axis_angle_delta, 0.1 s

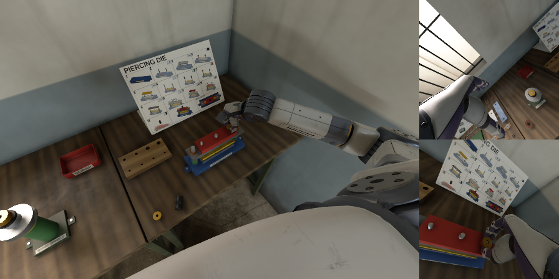R 501 -286 989, 3 2 -100, 100 -7 3, 20, tips 15 28 124, 24 63 126, 7 64 125, -9 41 58, -21 40 53. L 357 514 1380, 0 0 -100, -100 0 0, 96, tips 15 12 123, 21 -106 124, 4 -106 125, -13 -107 122, -28 -104 102. Base. Head -24 53. Camera 117 -30 1514, 55 -24 -80, -41 -91 0

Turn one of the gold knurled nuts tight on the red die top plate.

right position: 0.0 0.0 0.0; rotation: 0.01 0.03 -1.00 21.8; gripper: 0.5; thumb: 0.2 1.3 -0.4; index: -0.1 -0.7 -0.2; middle: -0.1 -0.7 -0.3; ring: 0.0 0.1 -0.1; little: 0.0 0.0 -0.1
left position: 0.0 0.0 0.0
base: 0.0 0.0 0.0
